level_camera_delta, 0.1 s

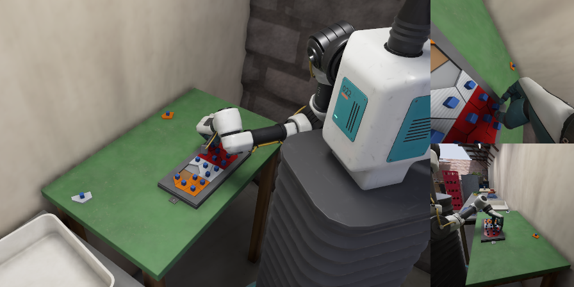R 19 821 996, 26 90 35, -77 -3 63, 7, tips 15 31 124, 15 61 126, 6 45 64, -10 42 58, -22 41 52. Base. Camera 1726, 2 64 77, 100 -3 0

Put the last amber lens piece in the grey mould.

R491483510497506503504t500497500i500505500m500498504r500499504l500499502 B500500500
